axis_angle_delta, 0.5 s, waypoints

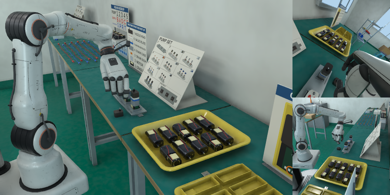R 475 60 90, 5 0 -100, -30 -95 -2, 22, tips 24 37 154, 24 98 156, 8 62 105, -14 57 94, -30 56 84. Base. Camera -145 -846 585, 59 69 -42, 76 -65 -2

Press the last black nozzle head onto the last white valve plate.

position: -3.9 0.7 -4.4; rotation: -0.06 0.91 -0.41 3.5; gripper: 2.2; thumb: 0.1 0.0 0.0; index: 0.0 -0.1 0.0; middle: 0.1 0.0 0.0; ring: 0.0 0.0 0.0; little: 0.1 0.0 0.0
base: 0.0 0.0 0.0
